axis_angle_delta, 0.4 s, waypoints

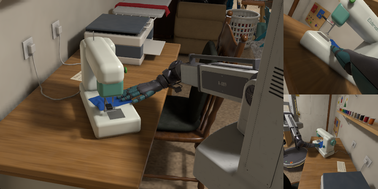R 653 24 23, 10 32 -94, 27 90 34, 27, tips 56 103 75, 27 141 91, 2 150 96, -17 142 92, -40 121 81. Camera -368 718 738, 73 -50 -47, -55 -83 3

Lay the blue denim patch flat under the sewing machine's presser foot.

position: -4.1 1.5 -0.3; rotation: -0.28 0.10 -0.96 2.7; gripper: 1.2; thumb: 0.0 0.0 0.0; index: 0.0 -0.1 0.0; middle: 0.3 -0.9 1.0; ring: 0.0 -0.1 0.0; little: 0.0 0.0 -0.1
